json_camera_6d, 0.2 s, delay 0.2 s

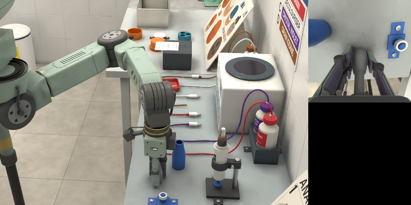R 7 193 1198, 0 85 53, -15 53 -84, 28. Base. Camera 824, 0 -85 -53
{"arm": {"position": [0.007, 0.193, 1.198], "rotation": [0.988, 0.079, -0.131, -0.153, 0.527, -0.836], "gripper": 0.028}, "base": [0.000, 0.000, 0.000]}

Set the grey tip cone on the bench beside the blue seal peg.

{"arm": {"position": [0.007, 0.194, 1.198], "rotation": [0.988, 0.083, -0.132, -0.156, 0.527, -0.835], "gripper": 0.046}, "base": [0.000, 0.000, 0.000]}
